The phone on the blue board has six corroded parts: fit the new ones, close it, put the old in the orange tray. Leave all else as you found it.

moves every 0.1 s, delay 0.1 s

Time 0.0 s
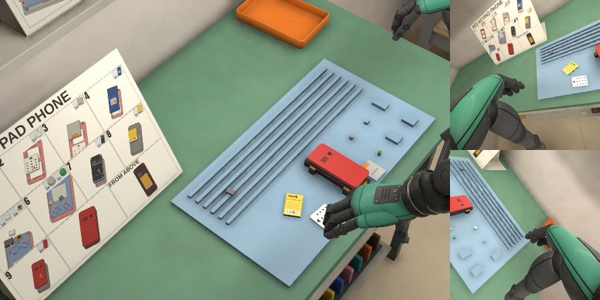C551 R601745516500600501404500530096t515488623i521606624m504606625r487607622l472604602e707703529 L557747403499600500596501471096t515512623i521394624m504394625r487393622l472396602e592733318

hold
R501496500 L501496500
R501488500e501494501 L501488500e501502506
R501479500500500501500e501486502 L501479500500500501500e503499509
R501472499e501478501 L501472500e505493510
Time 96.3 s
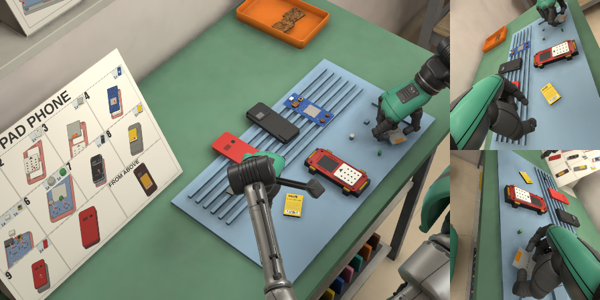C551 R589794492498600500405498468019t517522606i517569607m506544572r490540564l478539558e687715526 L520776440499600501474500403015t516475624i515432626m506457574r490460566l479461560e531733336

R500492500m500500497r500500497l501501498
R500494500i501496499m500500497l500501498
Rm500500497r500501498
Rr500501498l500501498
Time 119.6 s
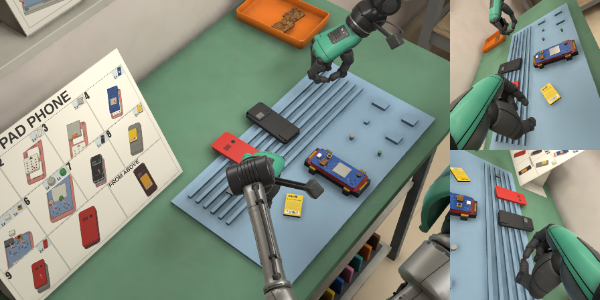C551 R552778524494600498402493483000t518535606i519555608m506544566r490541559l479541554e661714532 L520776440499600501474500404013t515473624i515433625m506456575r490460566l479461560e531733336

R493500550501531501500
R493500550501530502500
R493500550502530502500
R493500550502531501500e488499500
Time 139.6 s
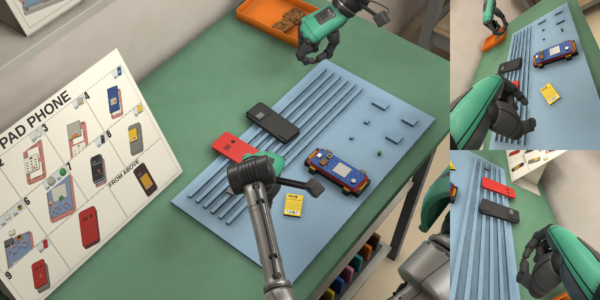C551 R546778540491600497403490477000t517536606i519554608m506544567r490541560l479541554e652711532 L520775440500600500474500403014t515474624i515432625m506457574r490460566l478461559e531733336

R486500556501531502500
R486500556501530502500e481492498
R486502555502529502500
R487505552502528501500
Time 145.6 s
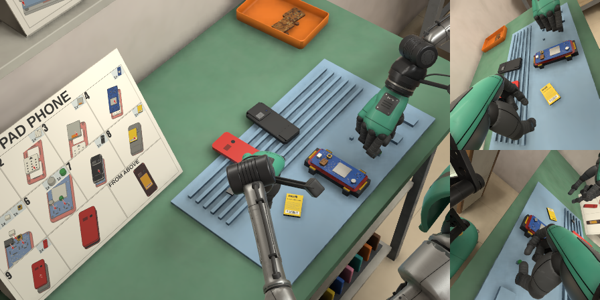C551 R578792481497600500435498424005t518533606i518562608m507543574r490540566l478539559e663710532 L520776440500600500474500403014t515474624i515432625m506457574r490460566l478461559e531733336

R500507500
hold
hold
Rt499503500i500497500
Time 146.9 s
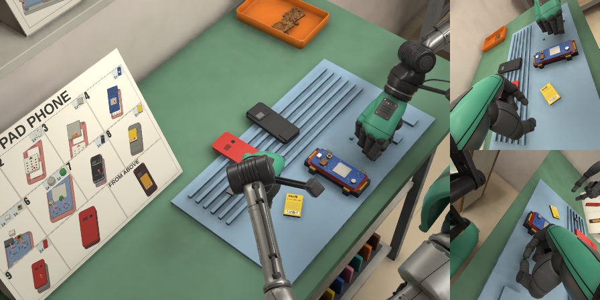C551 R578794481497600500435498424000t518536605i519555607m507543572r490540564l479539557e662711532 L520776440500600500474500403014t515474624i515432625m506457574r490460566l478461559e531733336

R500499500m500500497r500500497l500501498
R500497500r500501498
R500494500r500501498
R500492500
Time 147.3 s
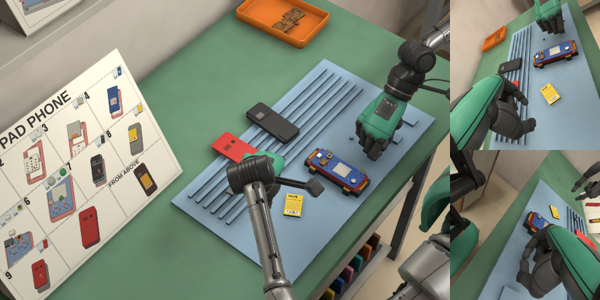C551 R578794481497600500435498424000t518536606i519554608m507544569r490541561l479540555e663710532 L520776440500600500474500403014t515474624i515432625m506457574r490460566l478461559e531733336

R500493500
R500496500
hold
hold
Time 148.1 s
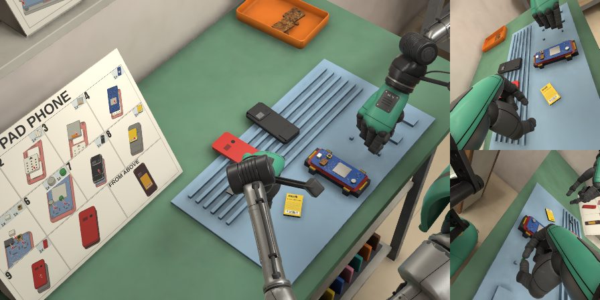C551 R578787481497600500437498422000t518536606i519554608m507543569r490541560l479540555e664708532 L520775440500600500474500403014t515474624i515432625m506457574r490460566l478461559e531733336

R490486486500479499500e474496501
R488492484500474499500e466499500
R487496482499471500500e462503498
R487499481499471500500
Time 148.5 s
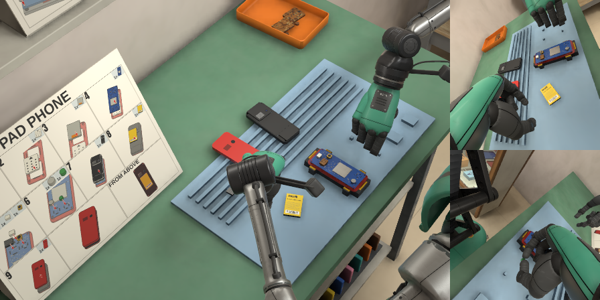C551 R573783474498600500466499406000t518536606i519554608m507543569r490541560l479540555e651708532 L520776440500600500474500403014t515474624i515432625m506457574r490460566l478461559e531732336

R487500481500471500500
R487500482500471500500
R487500483500472500500t501503499i500497499m500500499
R487501483500474500500e461505486
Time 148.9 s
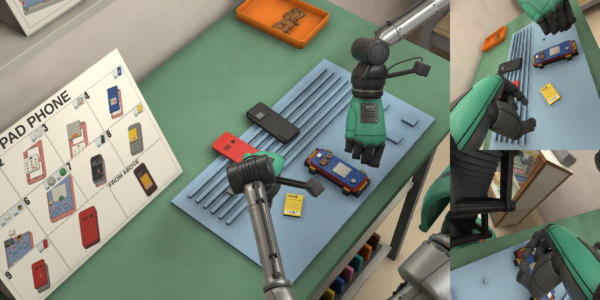C551 R568783467498600499506499400000t518536606i519554608m507543568r490541560l479540555e635712528 L520776440500600500474500403014t515474624i515432625m506457574r490460566l478461559e531733336

R489503485500477500500i500497498m500501498r500501499l500501499e465503485
R491506488500480500500t500504498
R495510492500488500500
R498513496500495500500t500503499i500498499m500500501
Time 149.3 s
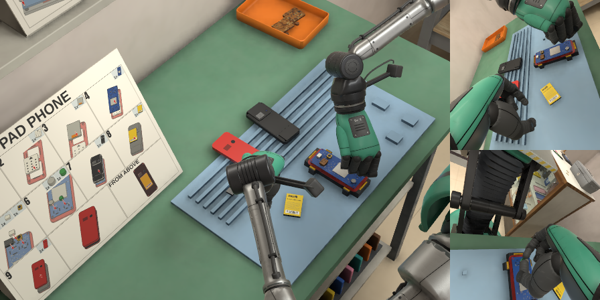C551 R565786461498600499532499405000t518536606i519554608m507544566r490542560l478541554e623714523 L520776440500600500474500403014t515474624i515432625m506457574r490460566l478461559e531732336

R500509500r500499500l501499501
hold
hold
hold
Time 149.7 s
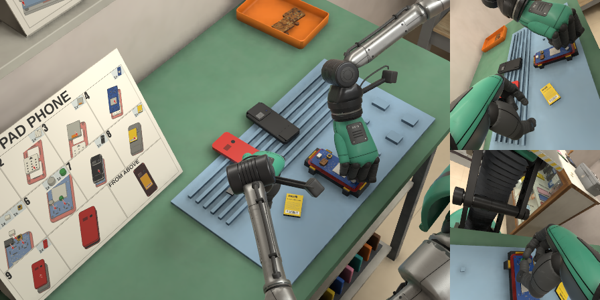C551 R565788461498600499533499406000t518536606i519554608m507544567r490541560l479540555e623715522 L520776440500600500474500403014t515474624i515432625m506457574r490460566l478461559e531732336

R500503500
R500507499
R500508499501499500500
R500506500
R500505500
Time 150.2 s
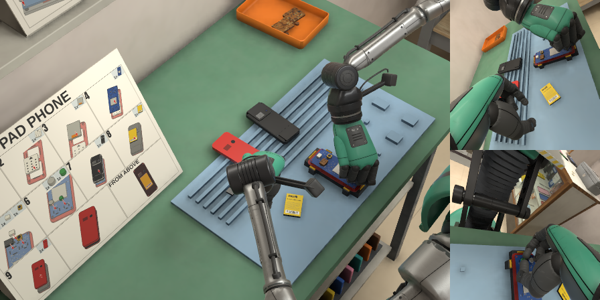C551 R564790461498600500534500406000t518536606i519554608m507544567r490541560l479540555e622716522 L520776440500600500474500403014t515474624i515432625m506457574r490460566l478461559e531732336

R500505500
R500505500
Ri500497499
R500502500t500504499
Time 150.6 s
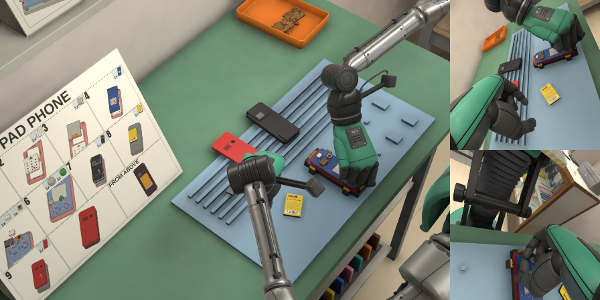C551 R564791461498600500534500406000t518536606i519554607m507544568r490541560l479540555e622717522 L520775440500600500474500403014t515474624i515432625m506457574r490460566l478461559e531732336

R500500500t500503499l500500499
Rt500501500i500499500l500501500
R500500500t500499500i500501500l500500501
Rt500498500i500502500l500500501
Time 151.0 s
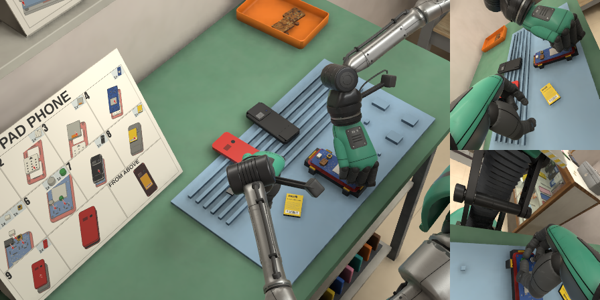C551 R564791461498600500534500406000t518536606i519554608m507544568r490541560l479540554e622717522 L520776440500600500474500403014t515474624i515432625m506457574r490460566l478461559e531732336

Rt500497500i500503500
Rt500496500i499505500m500500501r500500501
Rt500498500i499505500m500499503r500500502l500500502
Rm500500502l501499503
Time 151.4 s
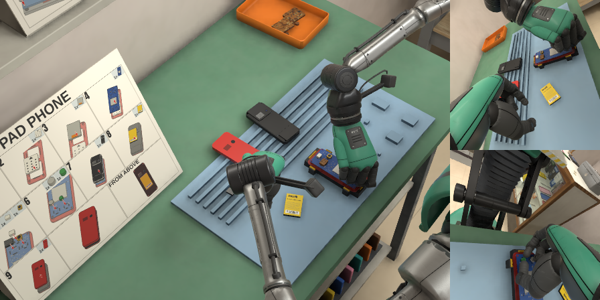C551 R564791461498600500534500406004t518533606i518558608m507544568r490541560l478540555e622717522 L520776440500600500474500403014t515474624i515432625m506457574r490460566l478461559e531732336

Rm500500502r500500502
Rm500500502r500500502l500499502
Rr500500502l500500502
Rm499500502r500500502
Rm499500502r500500502
Rm500500502
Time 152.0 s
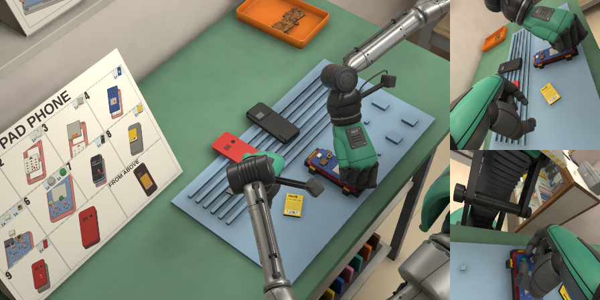C551 R564791461498600500534500406005t518533606i518561608m506544572r490541565l479539559e622717522 L520776440500600500474500403014t515474624i515432625m506457574r490460566l478461559e531732336

R500497500m500500502r500499501
R500492500
R500485500e501490502
R498480501500499501500e500488502
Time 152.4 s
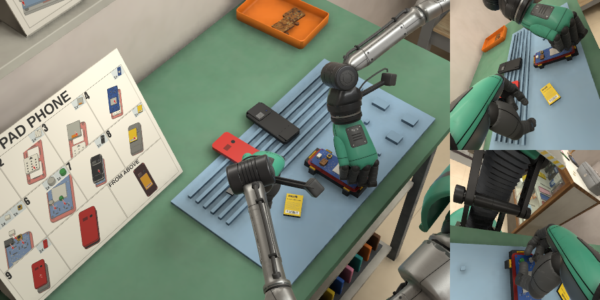C551 R564788461498600500534500406005t518533606i518561608m506543574r490540566l479539559e623715522 L520776440500600500474500403014t515474624i515432625m506457574r490460566l478461559e531732336

R492480504500493500500t500498501i500502500e492490497 L503500500500502501500t500495500i500505500
R483486509500484500500e480497488 L507500501501504503500
R474492512500477500500e469500479 L513500502502507506500t500495500i500506500
R470497514500474500500e464502473 L519501503503511508500t500495500i501506500
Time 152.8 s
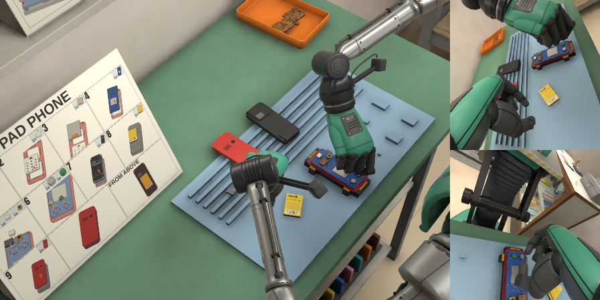C551 R558782464497600499551501414008t518531607i518563608m506544574r490540566l479539559e616713518 L522776440495600501470500405007t515469624i515437626m506457574r490460566l478461559e531732336

R471501513500475500500e465503471 L527502504504515510500t500495500i501506500
R475503512500477500500 L532501504506518512500t500496500
R482506509501483500500 L535501504507520513500t500496499i500505499m500500499
R491510505501491500500 L536501504509521512500t500499500i500501500m500499500
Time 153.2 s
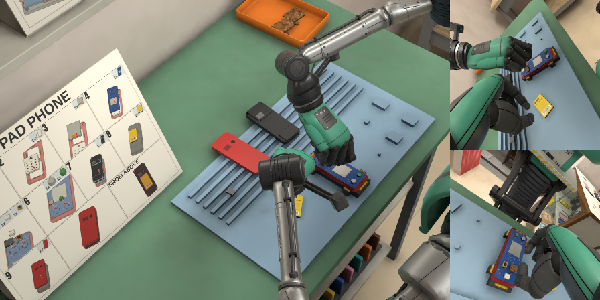C551 R548783468498600498574501433008t518531607i518563608m506544574r490540566l479539559e604714508 L533776442481598511448499414000t515464624i516443625m506457574r490460566l478461559e532733335

R497511502501497500500 L536502505510521512500i500499500m500499500
L536502505510521511500m500500501
L536502505511521511500
L535503504512521510500
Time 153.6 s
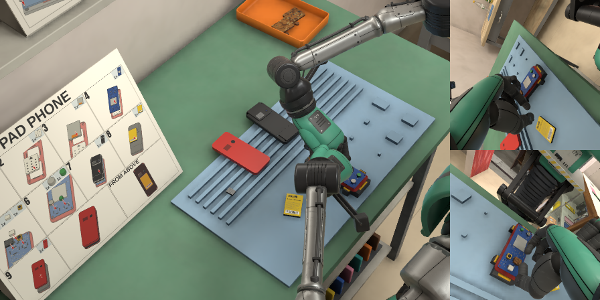C551 R548786469498600499576501435008t518531607i518563608m506544574r490540566l479539559e603716506 L547777445471591531426499433000t515464625i516443625m506456575r490460566l478461559e534734334

L534504508511519508500
L533506515509516506500
L528507522507511504500
L522509525504506502500
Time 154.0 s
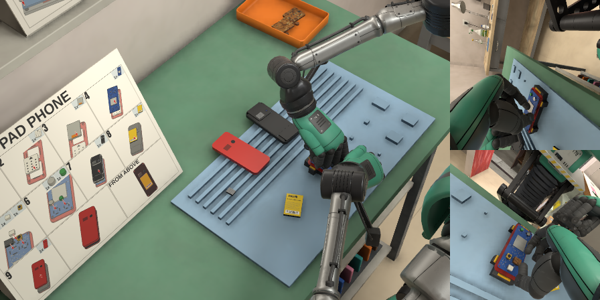C551 R548786469498600499576501435008t518531607i518563608m506544574r490540566l479539559e603716506 L560779451472583548413499451000t515464625i516443625m506456575r490460566l478461559e536741337

L516508523
L511506518
L506503511
L503501505
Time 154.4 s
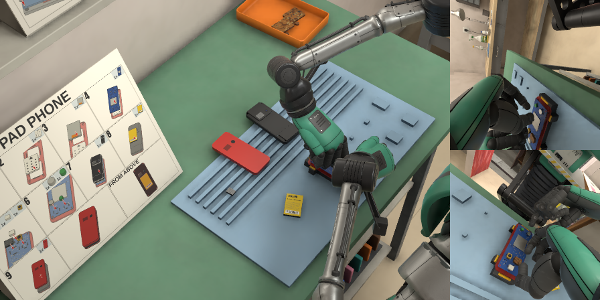C551 R548786469498600499576501435008t518531607i518563608m506544574r490540566l479539559e603716506 L565782459472582550412499453000t515464625i516443625m506456575r490460566l478461559e537750346

hold
hold
R501505500 L500505501
R501510500500499500500 L499511502
R501513500 L499514502
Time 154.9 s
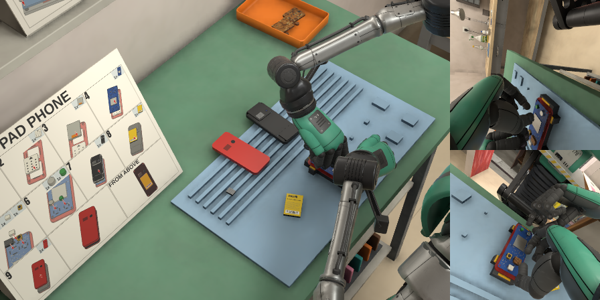C551 R548787469498600499576501435008t518531607i518563608m506544574r490540566l479539559e603717506 L565783460472582550412499453000t515464625i516443625m506456575r490460566l478461559e538751346

R500511500 L500512501
R500507499 L500508500
hold
hold
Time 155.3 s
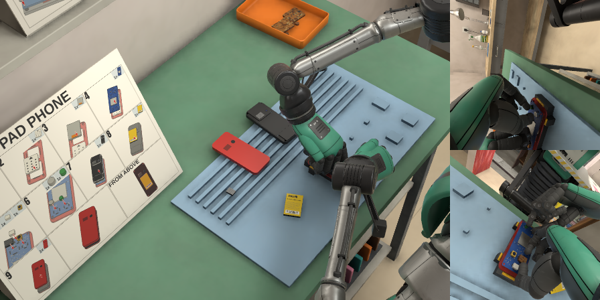C551 R548790469498600499577501436008t518531606i518563608m506544574r490540566l479539559e603718505 L565786460472582551412500453000t515464625i516444625m506456575r490460566l478461559e538752346

Rt499503500i500497500
Rt499505500i500495500 Li500498501
Ri500495500
Rt500503500i501495500
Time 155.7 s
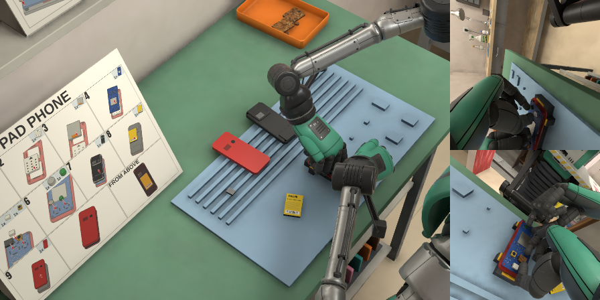C551 R548791469498600499577501436003t517534606i518560608m506544574r490540566l479539559e603719505 L565786460473582551412500453000t515464625i516444625m506456575r490460566l478461559e538752346

Rt501498500i501495500 Li500497501
Ri501495500
Rt500500499i500499499
Rt500503499i500498498m500500498r500501498l500500498
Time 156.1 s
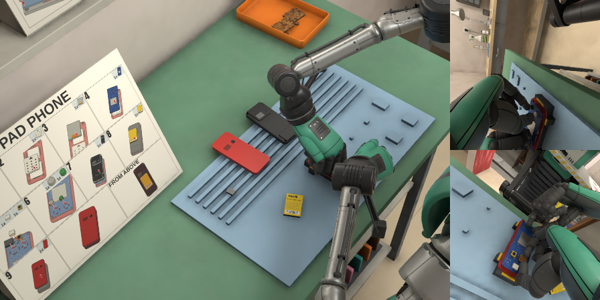C551 R548791469498600499577501436002t518532606i519555609m506544574r490540566l479539559e603719505 L565786460473581551412500453000t515464625i516444625m506456575r490460566l478461559e538752346

Rm500500497r500500497
R500500501t500503499i500497498m500500497r500500497l501500497 Li499497501
Rm500500497r500500497 Li499496501
R500498501i501496498m500500497r500500497l501501498
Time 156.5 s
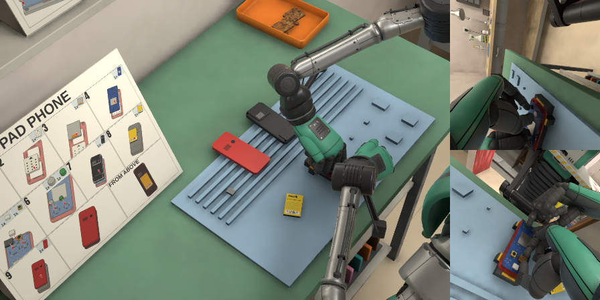C551 R548791469498600499577501436002t517534606i518556608m506544571r490540563l479539557e603719505 L565786460473582551412500453000t515464625i516443625m506456575r490460566l478461559e538752346

R500496501m500500497l500501498
R500492500
R500491500m500500498r500501499l500501498
R499493500
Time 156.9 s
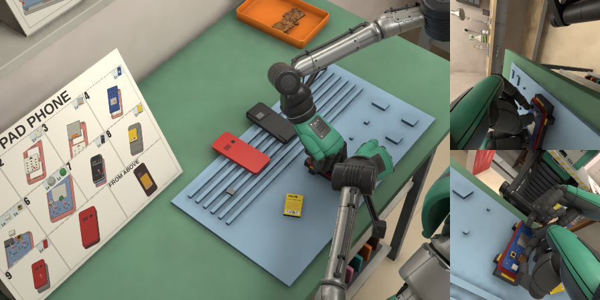C551 R548789469498600499577501436002t517534607i519556608m506544568r490540560l479540555e603717505 L565786460473582551412500453000t515464625i516443625m506456575r490460566l478461559e538752346

hold
Li499496501
hold
hold
R500493501e500493502 L499500500i499495501
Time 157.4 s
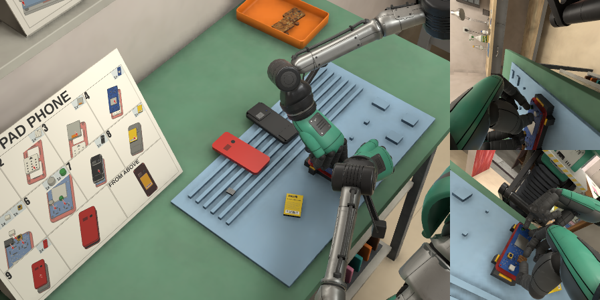C551 R548787469498600499577501436002t517534607i519556608m506544567r490541560l479541553e603717505 L565786460473582551412500453000t515464625i516443625m506456575r490460566l478461559e538752346

R500485502500501500500e502489504 L498494498
R500478510499507500500e508488511 L495490491
R500477518499514499500e513490515 L490488482i500501500
R500484529499523498500e517494519 L486489473i500503500
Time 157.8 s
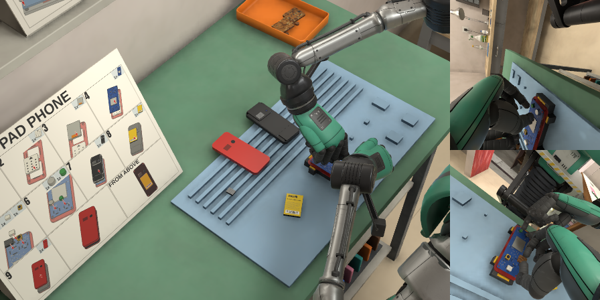C551 R548781471498600499573501431002t517534607i519556608m506544567r490541560l479541553e606713509 L563783458472582550412499453002t515464625i515439626m506456575r490460566l478461559e537748342

R499491535499528498500 L483487471499499499500i501503499
R500497540498530498500 L478486478496494497500
R500500541498530499500 L473486488492487495500
R500501541498531499500e527501519 L469490494489482493500
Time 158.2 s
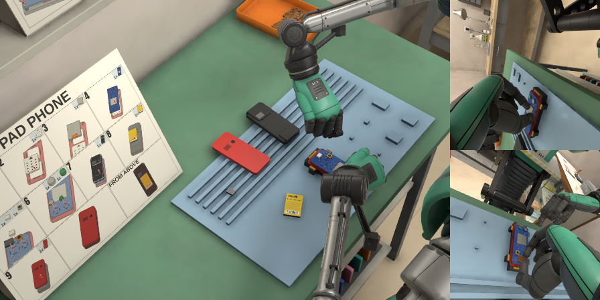C551 R548778485500600497542497409002t517534607i519556608m506544567r490541560l479541553e615713517 L556778448472584546414500448000t515464625i516443625m506456575r490460566l478461559e535735333

R499500540498531500500e525500517 L467494495488480491500
R499500540498531500500e526500516 L466497495488480490500
R500500539498531500500e527502515 L465498495489480489500
R500501540498531500500e527502513 L466499495490479489500
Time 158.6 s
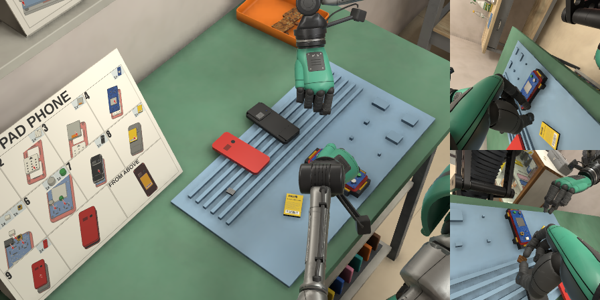C551 R547778502499600494500494400002t517534607i519556608m506544567r490541560l479541553e625713524 L543776445474593524431500427000t515464625i516442625m506456575r490460566l478461559e533733334

R500500540498530500500i500497499m500500499r499501499e526501511 L465498495491479488500
R500501540498530501500e526501510 L466499495492480488500
R500501539498531501500e525501510 L466499495493480488500
R500500539498531501500e525500508 L470499495494482489500
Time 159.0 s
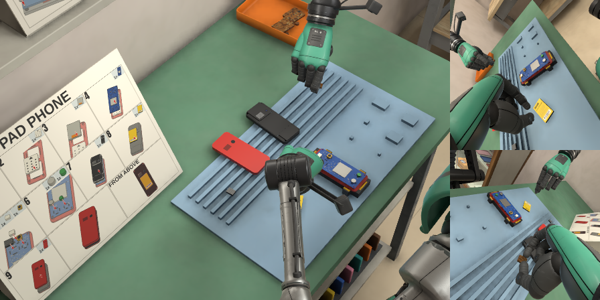C551 R547778518495600491459490409002t517534607i518556608m506544566r490542559l479541553e635714528 L530776442486599507454500411000t515464625i516442625m506456575r490460566l478461559e532732336

R500500539499531501500e524499507 L475499495496485491500
R500500539499531502500e524498506 L482499496497490493500
R500501539499531502500 L488500498498493495500
R500500540499531502500 L494499500
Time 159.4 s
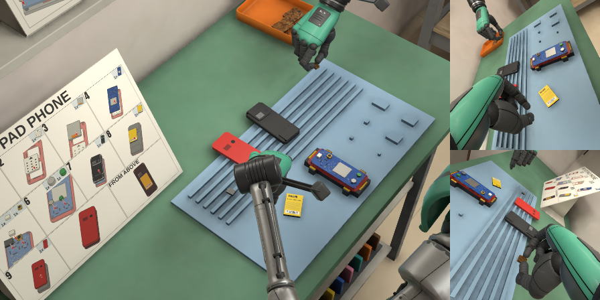C551 R546778534490599491425487435002t517534607i518556608m506544566r490542559l479541553e644713531 L521776440498600501472500404000t515464625i516442625m506456575r490460566l478461559e531732336

R500500540499530502500 L498500500
R500501539500530502500
R499501539500531503500e513492502
R499500539501531503500
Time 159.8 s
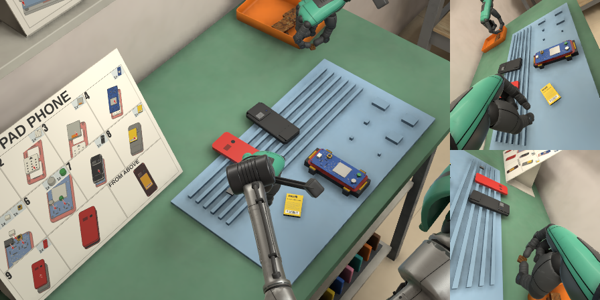C551 R546778550485599494405484472002t517534607i518556608m506544566r490542559l479541553e650712532 L520776440499600500474500403000t515464625i516442625m506456575r490460566l478461559e531732336

R499500539501531502500
R500501539501531502500
R500501540501532502500
R500501539502531502500
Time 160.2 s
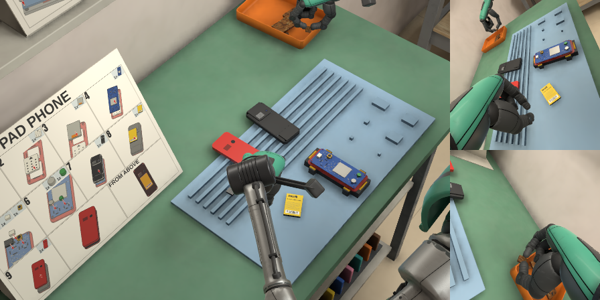C551 R546778567480598501403480514001t517534607i518556608m506544566r490542559l479541553e651707532 L520776440499600500474500403000t515464625i516442625m506456575r490460566l478461559e531732336

R499500537502529502500
R499501531502524501500
R500500527503519500500e467473490
R500500523503516500500e474485492
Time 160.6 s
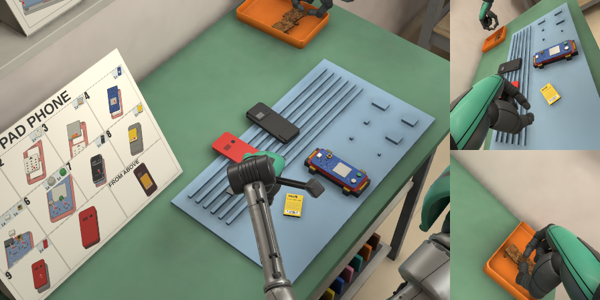C551 R545779580479597509415478547002t517534607i518556608m506544566r490542559l479541553e641697530 L520776440499600500474500403000t515464625i516442625m506456575r490460566l478461559e531732336

R500500521503515501500t501503498e483498496
R499508521502517501500e491515499
R498515524502518502500e493530501
R498525519501514501500e495538500
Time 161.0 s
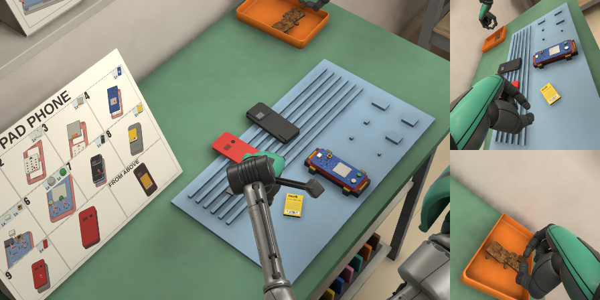C551 R545781588481597515427476564001t518534606i518556609m506544566r490542559l479541553e636701529 L520776440499600500474500403000t515464625i516442625m506456575r490460566l478461559e531732336

R499530510501508500500e497538499
R499527503e499532498
R501521501t500503498e500524498
R501512500t500501499i500499499
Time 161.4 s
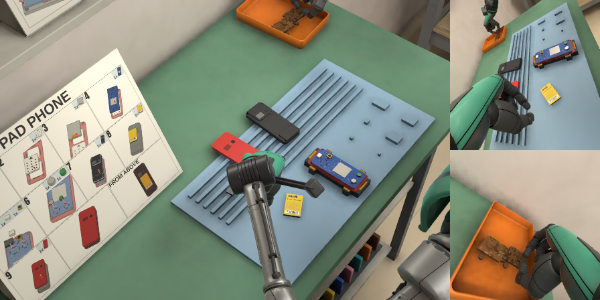C551 R544792592482597517434475571001t518534606i518556609m506544566r490542559l479541553e635714528 L520776440499600500474500403000t515464625i516442625m506456575r490460566l478461559e531732336

Rt500499500i500501500
R499501500
Rt500497500i500502500
Rt500497500i499506500m500500502r500500502l500500502
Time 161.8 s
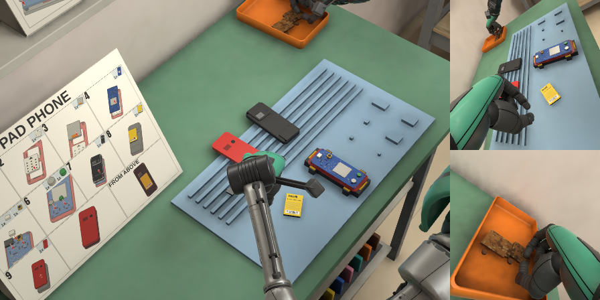C551 R545794592482597517434475571003t518533606i518557609m506544566r490542559l479541553e635715528 L520776440499600500474500403000t515464625i516442625m506456575r490460566l478461559e531732336

Rt499499500m500500505r500498503l500500503
Rm500500506r500498504
Ri500501499m500500505r500498503
Rm500500502r500500502l500500502
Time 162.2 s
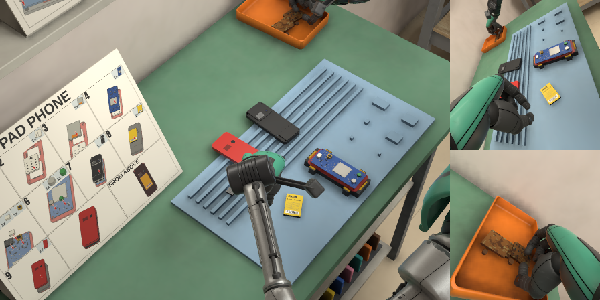C551 R545794592482597517434475571007t517531606i518563609m506543571r490540562l478541556e635715528 L520776440499600500474500403000t515464625i516442625m506456575r490460566l478461559e531732336

Rm500500502r500500502
Ri500499500
Rr500500502l500499501
Rm500500501
Li499499501
Rl501499501 Lt500508502i499491502
Lt499523503i498473503
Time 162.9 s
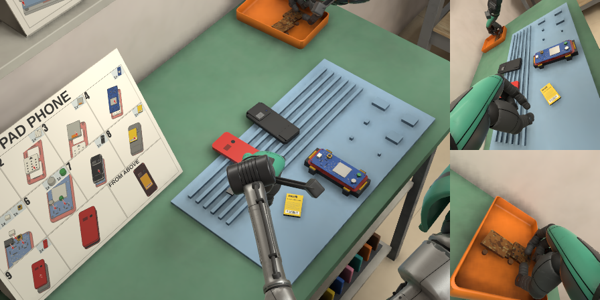C551 R545794592482597517434475571006t517531606i518562608m506543574r490540566l478540559e635715528 L520776440499600500474500403002t515466625i516440626m506456575r490460566l478461559e531732336

Lt500538501i498469501
Lt500537497i499471498
Lt501524497i501481497
Lt500513497
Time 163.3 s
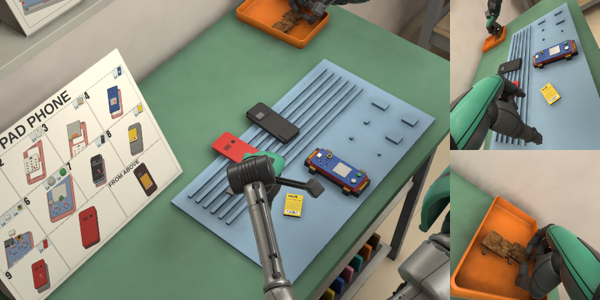C551 R545794592482597517434475571006t517532606i518562608m506543574r490540566l479539559e635715528 L520776440499600500474500403060t515506625i514407627m506456575r490460566l478461559e531732336

Lt500506498
Li500492497
hold
hold
